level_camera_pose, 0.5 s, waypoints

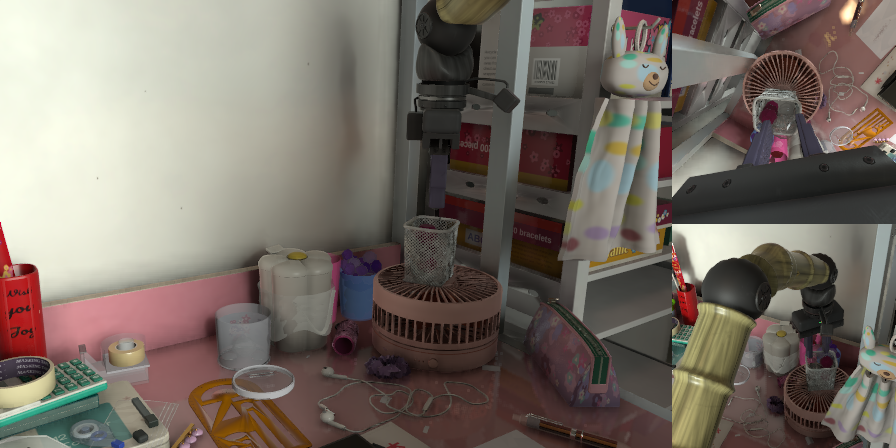R 143 167 839, 1 100 3, -14 4 -99, 33. Camera 394, 0 24 97, 100 -2 0
R536542460501600503486504401033

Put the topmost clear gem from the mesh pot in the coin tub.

R519541452507598519542515410029
